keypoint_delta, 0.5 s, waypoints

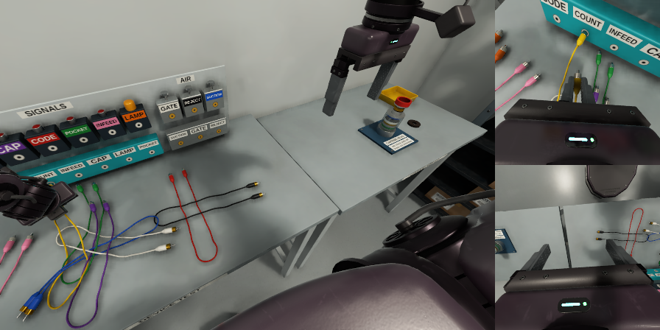R 203 208 355, 0 100 0, -88 0 -47, 110. L -543 513 307, -50 77 40, 62 -1 78, 13. Base. Head -28 48. Camera 589, 0 74 67, 100 0 0

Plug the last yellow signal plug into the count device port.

R499500500501500500500500500 L399423483524501514533500541 B500500500
